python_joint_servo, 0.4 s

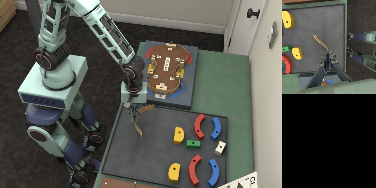R joints 16 16 0 125 -1 39 64, 394 -103 130, 0 -1 -100, -98 -19 0, 1. Torso joints 408. Base. Camera 578 -859 1150, -14 65 -75, 98 20 0
arm.servo_j([0.275, 0.273, 0.004, 2.186, -0.015, 0.680, 1.124])
arm.gripper.move(0.001)
torso.move(0.408)
base.move(0.000, 0.000, 0.000)

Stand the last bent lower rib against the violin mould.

arm.servo_j([0.006, 0.235, 0.059, 2.245, -0.022, 0.663, 1.548])
arm.gripper.move(0.000)
